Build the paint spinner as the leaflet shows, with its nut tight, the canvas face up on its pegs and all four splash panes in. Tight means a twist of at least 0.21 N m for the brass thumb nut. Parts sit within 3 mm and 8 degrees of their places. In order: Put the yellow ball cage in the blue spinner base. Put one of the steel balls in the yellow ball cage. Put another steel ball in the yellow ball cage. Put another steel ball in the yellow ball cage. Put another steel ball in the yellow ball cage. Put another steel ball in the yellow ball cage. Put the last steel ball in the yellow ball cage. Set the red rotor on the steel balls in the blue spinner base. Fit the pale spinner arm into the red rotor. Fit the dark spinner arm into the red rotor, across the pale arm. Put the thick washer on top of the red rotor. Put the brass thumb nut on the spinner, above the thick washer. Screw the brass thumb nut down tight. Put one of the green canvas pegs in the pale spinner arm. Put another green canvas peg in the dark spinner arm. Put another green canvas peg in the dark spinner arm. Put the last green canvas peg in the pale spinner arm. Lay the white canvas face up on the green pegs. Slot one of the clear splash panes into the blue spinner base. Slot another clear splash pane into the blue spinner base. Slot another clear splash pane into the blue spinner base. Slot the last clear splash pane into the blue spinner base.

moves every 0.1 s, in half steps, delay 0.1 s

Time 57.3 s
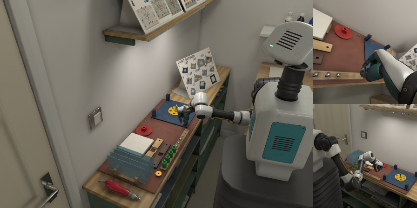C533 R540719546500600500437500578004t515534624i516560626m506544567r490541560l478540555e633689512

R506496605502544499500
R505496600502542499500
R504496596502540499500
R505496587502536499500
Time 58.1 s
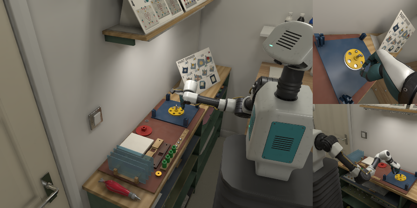C533 R542719587500600500489500599004t515534624i516560626m506544567r490541560l478540555e616681525

R502522547503520500500
R502532532503514500500
R501536517502508499500
R501534507502504499500
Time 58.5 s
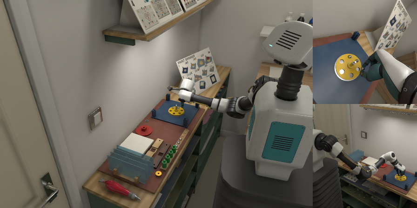C533 R543723597500600500504500600004t515534624i516560626m506544567r490541560l478540555e607682524

R500530500
R502522499
R500516497
R500510497
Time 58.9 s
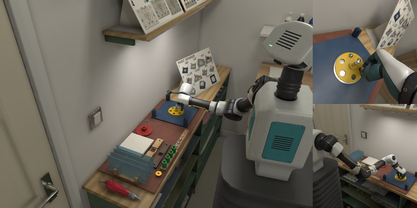C533 R543730599501600500506500600004t515534624i516560626m506544567r490541560l478540555e604683522

hold
hold
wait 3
Rt500503499i500497499
Rt500499500i500499500
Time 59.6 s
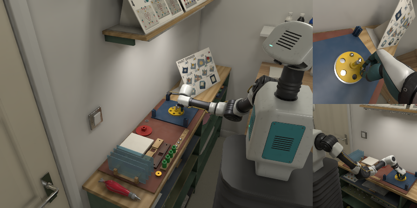C533 R543732599500600500506500600004t515534624i516560626m506544567r490541560l478540555e604684521

Rt500498500i500502500
Rt500496500i499505500
Rt500495500i499508500m500500502r500500502l500500501
Rt500495500i499508500r500499503l500499502
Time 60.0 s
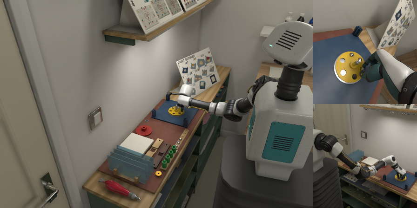C533 R543732599500600500506500600007t515531625i516561626m506544567r490541560l478540555e604684521

Rm500501503r500498503l501499503
Rm500500502r500499503l501499503
R500488497t500498500i499503500m500500502
R500472497m500500502r500500502
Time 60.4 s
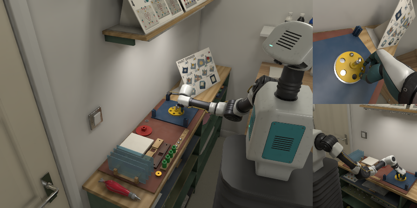C533 R543732599500600500506500600015t515526624i515568625m506544570r490540563l479539558e604684521

R499452493500498500500t500501500i500499500m500500502l500500501
R498436481500494500500i500497500m500500502r500501501
R496438460500484500500
R493456427500470500500i500498500m500500502
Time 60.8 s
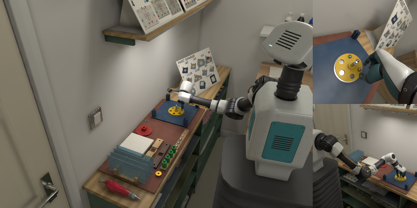C533 R543724597500600500504500600015t515526625i515569626m506544573r490540565l478539559e607682524

R492476402500460500500
R490492391498456501500
R489502386498454501500
R488506387497454500500
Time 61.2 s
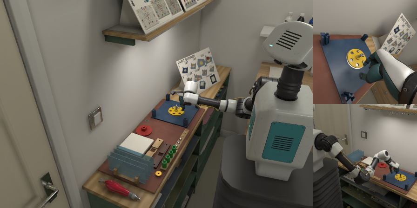C533 R541718579500600501478499598014t515527625i515567626m507544574r490541566l478539560e621682523

R486506386497452500500
R486506386498452501500
R486506389500454500500
R488504397500460500500
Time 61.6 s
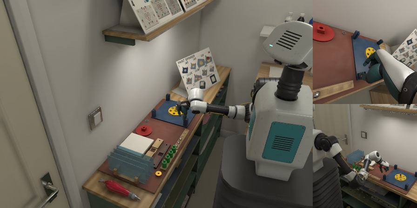C533 R539720556500600501447500585014t515527625i515567626m507544574r490541566l478539560e630687516

R488504407497462500500
R491504421497466500500
R492504432500472500500
R494506444500478500500
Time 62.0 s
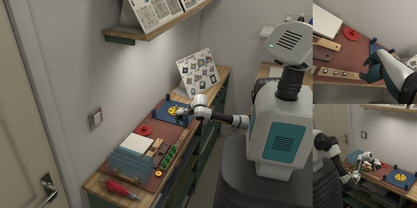C533 R537721536500600500425500566014t515527625i515567626m507544574r490541566l478539560e631694504

R493508459498484501500
R495514474498490501500
R496512485500494500500
R499506493
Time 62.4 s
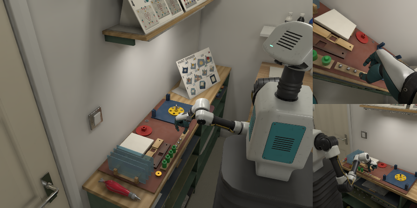C533 R536723527500600500418500557014t515527625i515567626m507544574r490541566l478539560e631698495

hold
R499498498
hold
hold
hold
